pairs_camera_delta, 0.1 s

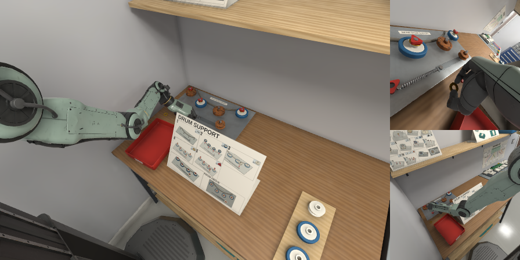R -48 -54 1126, 11 65 76, 96 13 -25, 11, tips 22 34 129, 24 75 131, 8 54 78, -13 50 69. Base. Camera 855, -10 -64 -76

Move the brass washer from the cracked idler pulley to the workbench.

position x=-12 y=+13 z=+21 rotation rx=-0.3 ry=-0.6 rz=-0.1 grip=-11 thumb thumb_x=+0 thumb_y=+3 thumb_z=-2 index index_x=+1 index_y=-5 index_z=-2 middle middle_x=+0 middle_y=+0 middle_z=+0 ring ring_x=+0 ring_y=+0 ring_z=+0
